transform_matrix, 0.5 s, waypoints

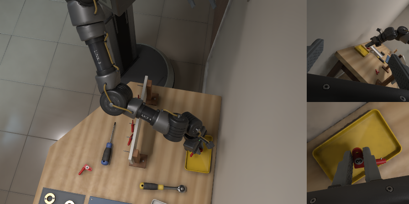R 664 -325 74, 41 -4 -91, 12 -99 10, 18. L 302 189 225, 83 -56 1, -52 -75 40, 110. Camera 651 -637 1325, -21 27 -94, 79 62 0
right matrix: 0.903 0.122 0.411 0.664 0.151 -0.988 -0.040 -0.325 0.401 0.099 -0.911 0.074; gripper: 0.018
left matrix: 0.216 -0.520 0.826 0.302 0.339 -0.754 -0.563 0.189 0.916 0.401 0.014 0.225; gripper: 0.110

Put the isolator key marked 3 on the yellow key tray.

right matrix: 0.904 0.121 0.411 0.665 0.151 -0.988 -0.040 -0.325 0.401 0.098 -0.911 0.031; gripper: 0.000
left matrix: 0.215 -0.519 0.828 0.302 0.339 -0.755 -0.561 0.189 0.916 0.401 0.013 0.225
